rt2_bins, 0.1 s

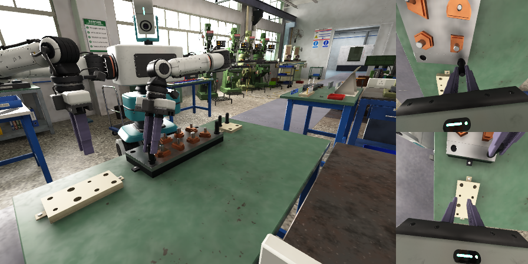R 380 -360 954, 0 0 -100, 99 17 0, 30. L 429 -188 914, 14 -29 -95, 91 42 0, 19. Base. Camera 966 -387 1184, -75 55 -36, 60 80 -2

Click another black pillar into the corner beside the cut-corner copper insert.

0 128 128 128 128 128 128 196 128 128 125 128 128 128 255 128 128 128
